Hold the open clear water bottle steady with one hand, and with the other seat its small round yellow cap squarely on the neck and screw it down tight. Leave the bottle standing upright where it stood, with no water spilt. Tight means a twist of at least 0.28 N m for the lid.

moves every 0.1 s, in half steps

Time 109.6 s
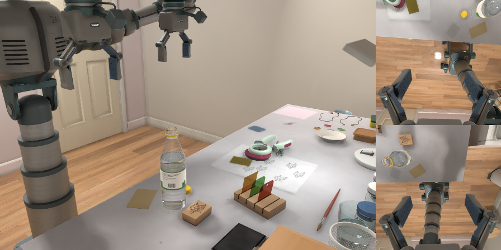C520 R454536398499600499438499422096e385490358 L492536481500600501437501422096e494494560

R497498499 L497496499500500500460
R496504500499494494500 L499502494499502498460
R495512498499486483500 L504510485498506496460
R494524496499478474500 L508518474496510495468
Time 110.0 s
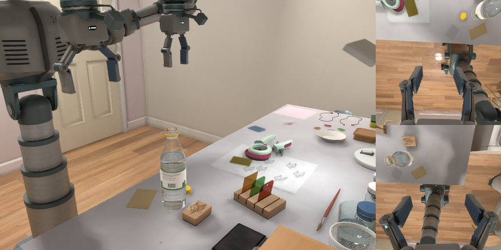C520 R454538398507600499444504418096e383491357 L493538479502600500435501424050e494494559

R493536494497472469500 L513526466496514495500
R496546495496470467500 L519534459496514495500
R497550497498470466500 L520540456495514493500
R497550499498470466500 L521542458493514494500
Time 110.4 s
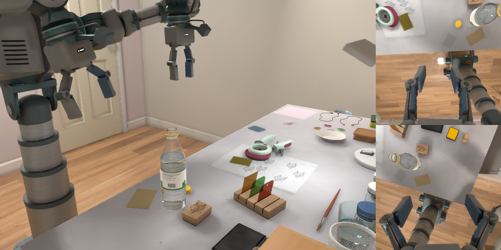C520 R453549398531595502466513407096e373500350 L497547470505600496427501431048e497496553

R500550500497470464500 L520544461493514494500
R501550502497470464500 L519546463493512494500
R503550501498470466500 L517548464493512494500e511510471
R505550502498468466500 L515552465493514494500
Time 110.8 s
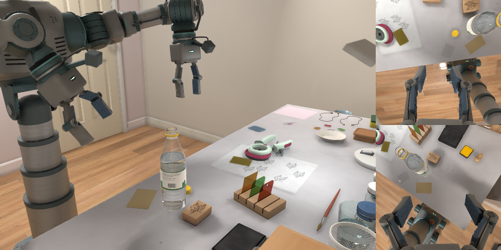C520 R454560398553584511492517402096e362511346 L502558462508599491421501439048e500498548

R507550506498468466500 L514554468493514494500
R508550508498470466500e459550496 L514556472494514496500
R510550507497470464500e465546500 L513556475492514497500
R510548509497470464500 L510556478491514495500
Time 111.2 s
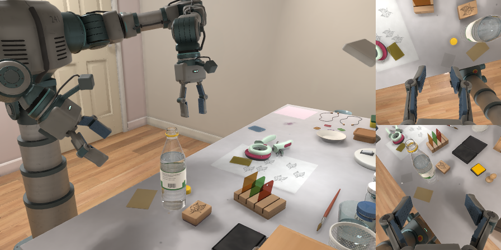C520 R457571400569568524520514403096e353522345 L505571456509599486415500448048e502503544

R511550510498470466500 L509560481491514495500
R513544510498470466500 L508556483492514497500
R515538509498470466500 L506548489494512496500
R512528508497472469500e515496500 L503536492494512496500
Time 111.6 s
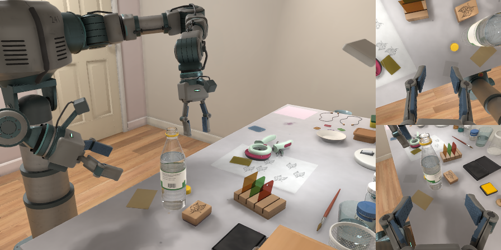C520 R460581402577550540544505410096e350530346 L507583452510598481410500457048e504509541

R507516506497478473500e525476498 L500524496494510496500
R502506505499486483500e523476498 L500512500495506498500
hold
hold
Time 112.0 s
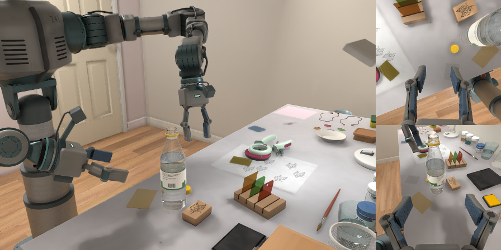C520 R461582403578542547552500414096e353527346 L507586452510597478408500460048e504511542

R498498501
R498498501500500500500
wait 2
R498496501 L498494501
hold
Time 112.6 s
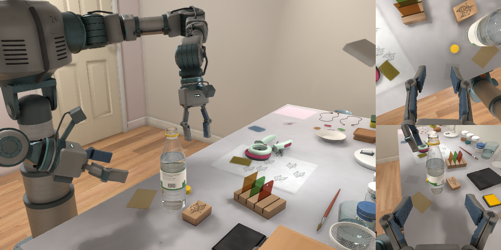C520 R461582403578542547552500414096e353527346 L507585452510597478408500460048e503510542

hold
R499498503 L496498500500502500500
R506500508 L496510495500514500500
R515504515 L495526489499528498500
R523508523 L495544483497540499500e506516473
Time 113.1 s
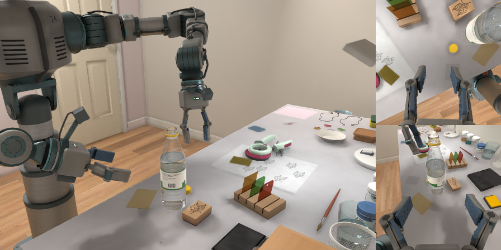C520 R462583404578542547552500414096e355529346 L506588451508597477405500470048e504512541

R532510528 L490556476497548499500e508518468
R537514530 L486562469497550499500
R539516533 L481566467497550499500
R535512530 L481554467497548499500
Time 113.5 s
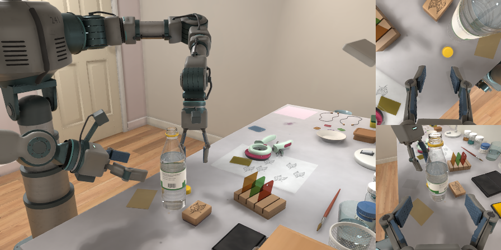C520 R471586411577542547552500415096e362537348 L504602444498597474400500507048e506517533

R528512525 L479542472497546499500
R521508517 L481528478497542499500
R511504510 L486518484498532501500
R502500505 L492506492498518501500
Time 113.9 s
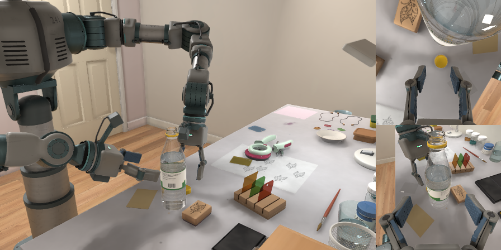C520 R476589415578542547552500415096e367542351 L500610439490596475407500536048e506522526

R499498503 L497498497
hold
hold
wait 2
R496496500
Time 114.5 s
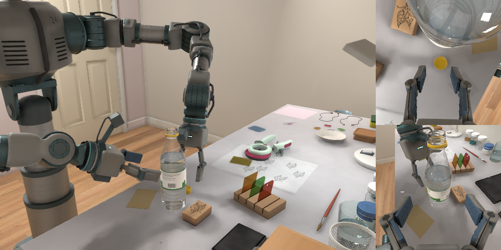C520 R476589415578542547552500414096e368543351 L500610439489596475408500539048e506522526

R494494501
hold
hold
hold
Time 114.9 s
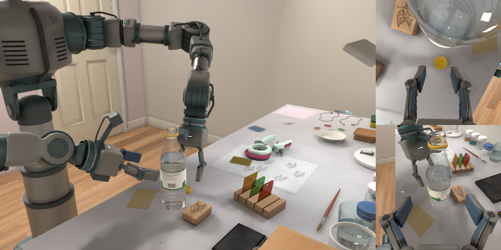C520 R476589415578542547552500414096e367542351 L500610439489596475408500539048e506522526

L491504495e500502485
L487512490e500504480
R498498501 L487520490e499512478
L489526494e499516483
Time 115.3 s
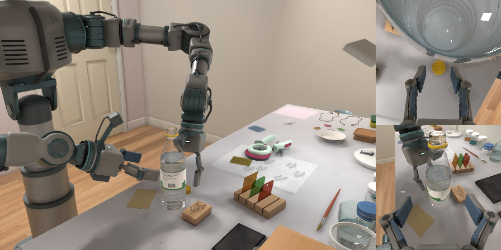C520 R476589415578542547552500414096e367542351 L498614437489596475408500539048e506523523

L495520498
L498512501
hold
L496500500
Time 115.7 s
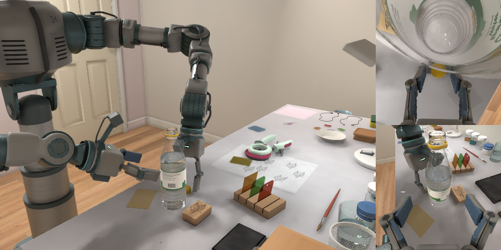C520 R476589415578542547552500414096e367542351 L498617437489596475408500539048e506525522

L496498500500500500460
L498496501500500500460
L498496501500500500460
L498496501500500500461
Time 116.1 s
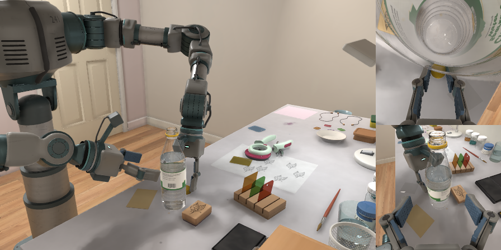C520 R476589415578542547552500414096e367542351 L498617437489596475408500539030e506525522

hold
hold
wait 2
L499486503
L501474506499496498500
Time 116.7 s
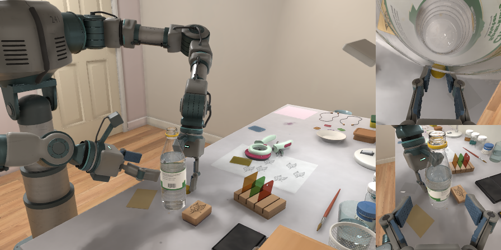C520 R476589415578542547552500414096e367542351 L498616437489596475408500539030e506525522

L501460508500478500500
L505450511500456500500
L507438512500440500500
L506430513500430500500e500462520
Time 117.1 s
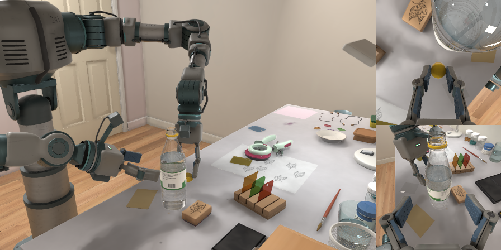C520 R476589415578542547552500414096e367542351 L500606439497596472401500511030e506520528

L503428512503426501500
L504428509503424501500
L502428505501424502500
L502428505500424500500
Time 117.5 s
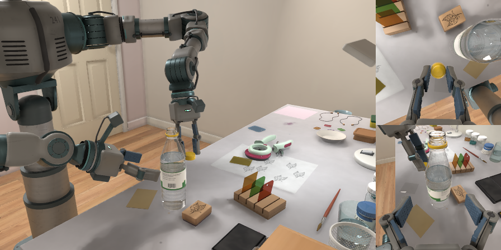C520 R476589415578542547552500414096e367542351 L501591441512596475410500456030e506513531

L499428503500424500500
Re505498502 L497428499501424502500e500464470
L494428496501424502500e498460460
R499498503 L492426492503424501500e496460451
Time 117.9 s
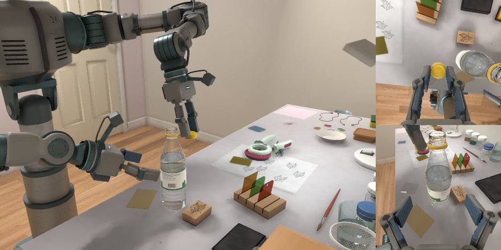C520 R476589415578542547552500414096e367542351 L501575441524596485448499415030e505505526

R510506509 L489430485503424501500e496464445
R524512516 L486432478500424500500e492464436
R539520524 L481440471500424500500
R546524530 L475448463500424500500
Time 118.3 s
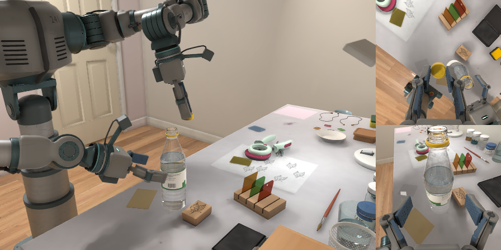C520 R481592418578542547552500415096e373546354 L498562437528596501502500400030e504497514

R546522530 L470464452500424500500
R537520525500502500484 L468484446500426500500
R525512517 L469502450500424500500e476498415
R516508512500500500464 L473514459500426500500
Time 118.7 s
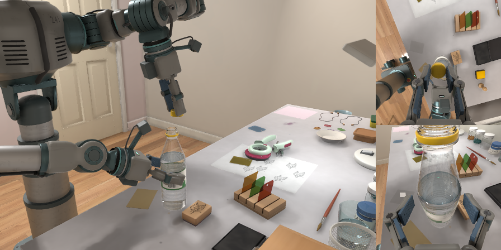C520 R490597423578542547552500414083e381551359 L492558426523596516556500417030e499495495

L481514471500438500500
L486512484500452500500
L493506494497472499500
hold
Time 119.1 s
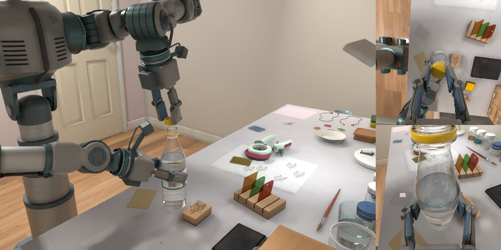C520 R491597423578542547552500414061e382551360 L489561421516596523582500443030e497497488

hold
hold
hold
hold
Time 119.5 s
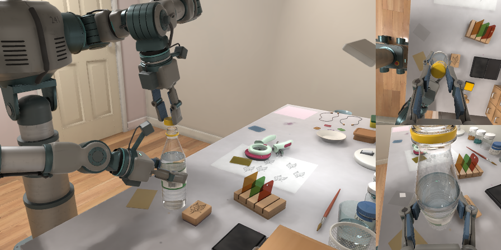C520 R491597423578542547552500414061e382551360 L489561421516596522582499443030e497497488

L500496504
hold
hold
hold
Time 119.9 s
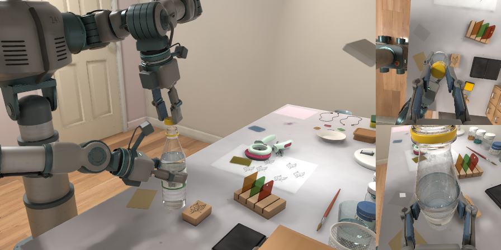C520 R491597423578542547552500414061e382551360 L490561422516596522582499443030e497497488

L500498500
L503500497
L503504497
L502506499
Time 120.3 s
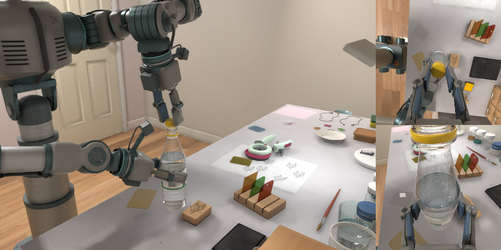C520 R491597423578542547552500414061e382551360 L490562421516596522582500443030e497497487

L500508500500500500500
L498508501
L499508503
L499508503
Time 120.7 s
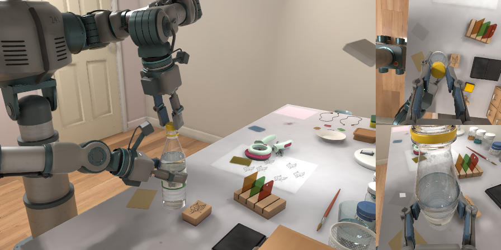C520 R491597423578542547552500414061e382551360 L490564421516596522582500443030e497499487

L499510503
L499510503
R499496503500500500500 L499498503500500500500
hold
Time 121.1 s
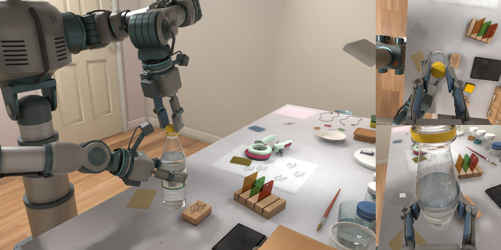C520 R491597423578542547552500414061e382551360 L490565420516596522582499443030e497499487

hold
hold
hold
hold
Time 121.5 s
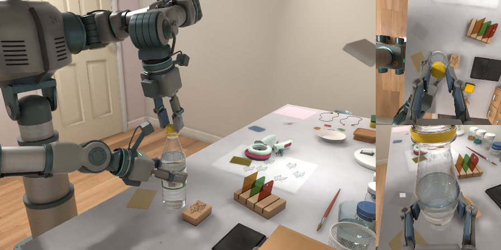C520 R491597423578542547552500414061e382551360 L490565421516596522582499443030e497499487

L499498503500502500500
L497498503500518500500
L497498503500536500500
L497500503500554500500
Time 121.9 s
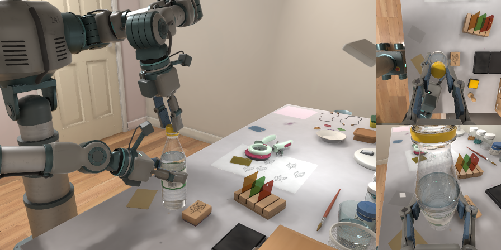C520 R491597423578542547552500414061e382551360 L490565421520596519570499428030e498499488

L497500503501568502500
L498502505501580502500e509496525
L498502505500590500500
L498504505500596500500
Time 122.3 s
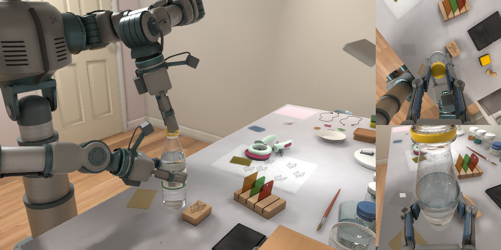C520 R491597423578542547552500414061e382551360 L490565421528596504515500401030e499498494

L501504506501598502500
L502504505501600502500e516508552
L502504505501602502500
L502504504501600502500
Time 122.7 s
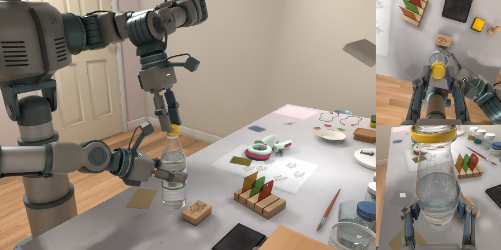C520 R491597423578542547552500414061e383551360 L490565422523596485444500417030e503500504

L502504504500600500500e512518547
L502504504498600501500
L502502504499600503500
L503502501501600502500e505520522
